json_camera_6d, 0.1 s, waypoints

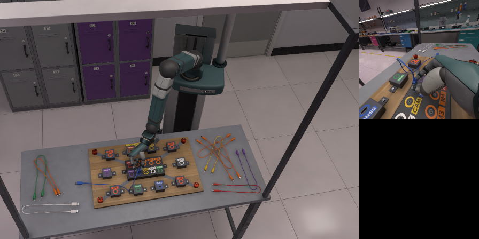R -219 265 2061, 13 99 8, -95 15 -29, 6, tips 14 31 124, 17 58 125, 7 46 62. Base. Camera 1846, 10 -63 -77
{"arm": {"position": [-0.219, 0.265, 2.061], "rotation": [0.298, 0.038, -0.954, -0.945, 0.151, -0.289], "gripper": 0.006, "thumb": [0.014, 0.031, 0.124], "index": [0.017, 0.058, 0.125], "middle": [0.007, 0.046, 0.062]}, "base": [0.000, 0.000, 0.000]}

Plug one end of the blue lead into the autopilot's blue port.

{"arm": {"position": [-0.219, 0.266, 2.063], "rotation": [0.307, 0.034, -0.951, -0.942, 0.151, -0.299], "gripper": 0.000, "thumb": [0.018, 0.043, 0.121], "index": [0.018, 0.048, 0.122], "middle": [0.006, 0.045, 0.063]}, "base": [0.001, 0.000, 0.000]}
